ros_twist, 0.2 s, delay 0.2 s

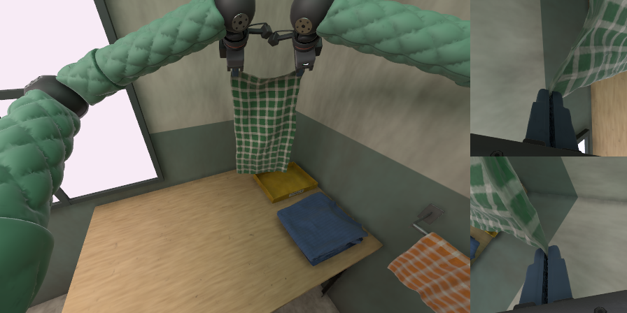R 812 -118 723, 71 -15 -69, 71 10 70, 2. L 782 98 723, 69 9 -72, -71 -10 -70, 2. Base. Head 8 35. Camera 153 12 821, 81 11 -58, 14 -99 0

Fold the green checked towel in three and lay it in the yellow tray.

right_twist: {linear: {x: 0.116, y: -0.044, z: -0.051}, angular: {x: 0.00, y: 0.00, z: 0.10}}
right_gripper: {position: 0.000}
left_twist: {linear: {x: 0.094, y: -0.048, z: -0.051}, angular: {x: 0.02, y: 0.01, z: 0.11}}
left_gripper: {position: 0.000}
cmd_vel: {linear: {x: 0.000, y: 0.000}, angular: {z: 0.00}}
head: {pan: 0.00, tilt: 0.00}
